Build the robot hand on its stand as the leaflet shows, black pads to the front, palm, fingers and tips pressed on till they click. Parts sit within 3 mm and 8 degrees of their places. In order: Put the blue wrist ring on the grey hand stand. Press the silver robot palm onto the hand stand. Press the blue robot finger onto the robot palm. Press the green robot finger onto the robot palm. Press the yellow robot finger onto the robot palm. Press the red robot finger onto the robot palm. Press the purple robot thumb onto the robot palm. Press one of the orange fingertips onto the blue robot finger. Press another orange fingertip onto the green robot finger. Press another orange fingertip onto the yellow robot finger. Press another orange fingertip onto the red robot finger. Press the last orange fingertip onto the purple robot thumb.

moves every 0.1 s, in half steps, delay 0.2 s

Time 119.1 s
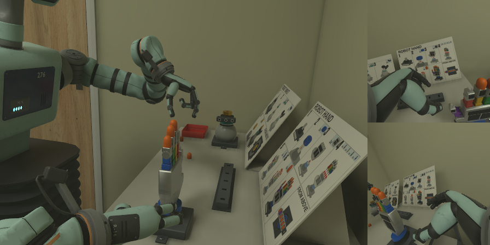C515 R489562353509538592599491493063t512501604i518577605m503577605e391560329 L502542432507587451401499485028t513488604i513433605m505463562e472540515

L502562592501472502500e468536571
L501562590501472502500
L501562590502472499500
L499562589502472499500
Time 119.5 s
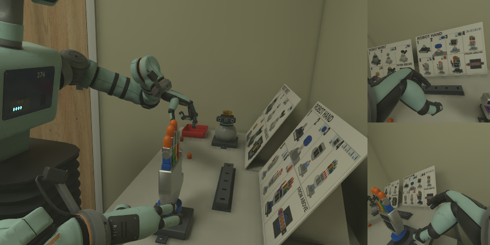C515 R489562353509538592599491493063t512501604i518577605m503577605e391560329 L504557454518587453408499462028t513488604i513433605m505463562e465548531

L499562589500472500500
L499560589500472500500
L499558589502472499500
L499558589502472499500
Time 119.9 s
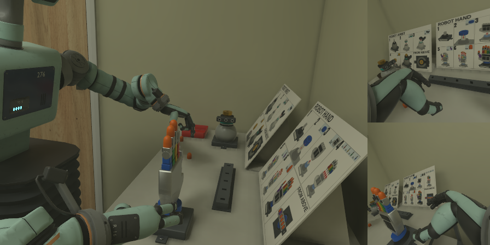C515 R489562353509538592599491493063t512501604i518577605m503577605e391560329 L504571474528586458418499443028t513488604i513433605m505463562e454554546

L500558589500472500500e437536539
L501554590500470500500e425560520
L503552590502468499500e424566508
L501544577502472499500e434558496
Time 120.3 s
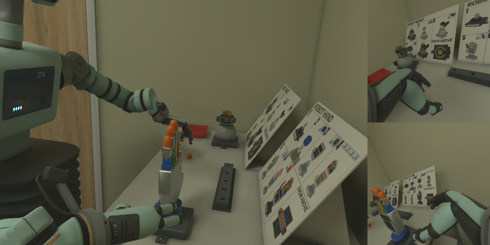C515 R489562353509538592599491493063t512501604i518577605m503577605e391560329 L504584494536586465432499427028t513488604i513433605m505463562e439562555

L502534559502478499500e447550488
L501518535502486499500e468536484
Le486524485
L500500500
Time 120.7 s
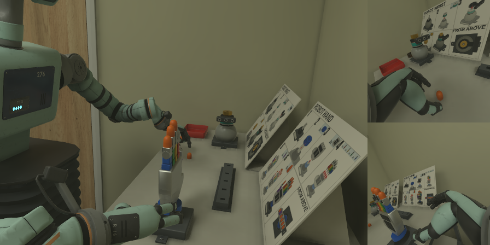C515 R489562353509538592599491493063t512501604i518577605m503577605e391560329 L505590504541586470442499419028t513488604i513433605m505463562e428571554

L499498498
hold
hold
hold
hold
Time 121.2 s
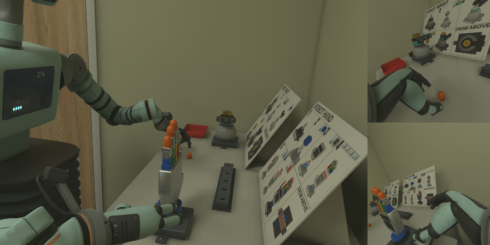C515 R489562353509538592599491493063t512501604i518577605m503577605e391560329 L505590504541586471443500418028t513488604i513433605m505463562e427573553

hold
L499498498
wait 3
L507510497499500498500t500494500i500505500
L516524492
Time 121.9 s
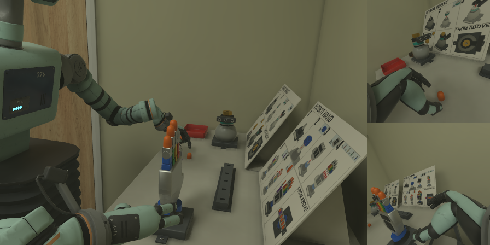C515 R489562353509538592599491493063t512501604i518577605m503577605e391560329 L505590504541586471443500418028t513488604i513433605m505463562e427573553

L517526490i500505500
L513520489t500496500i500505500
L506508495t500496500i500505500
Lt500496500i500505500
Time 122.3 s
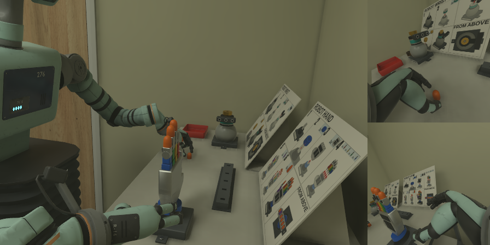C515 R489562353509538592599491493063t512501604i518577605m503577605e391560329 L509596502542586471443500418020t513483604i513438605m505463562e429574551

L498498501t500496500i500506500
Lt500496500i500506500
Lt500496500i500506500
Lt500496500i500506500
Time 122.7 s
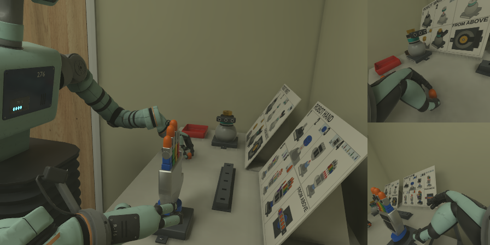C515 R489562353509538592599491493063t512501604i518577605m503577605e391560329 L509597502542586471443500418012t513479605i513444606m505463562e429574550

Lt500496500i501506500
Lt500499499i500503499
Lt500495499i501506498
Lt500490497i501509496m500500497
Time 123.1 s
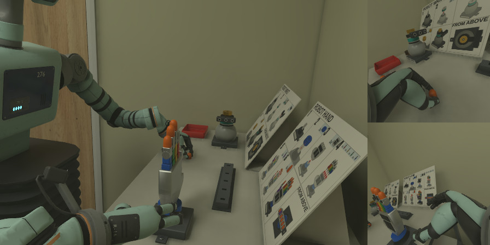C515 R489562353509538592599491493063t512501604i518577605m503577605e391560329 L509596502542586471443500418007t513476605i513449606m505463562e429574550

L498494501t501489497
L497476495500502500500t501489497i501509497
L496456482500506500500m500500497e519494493
L494442461500514500500
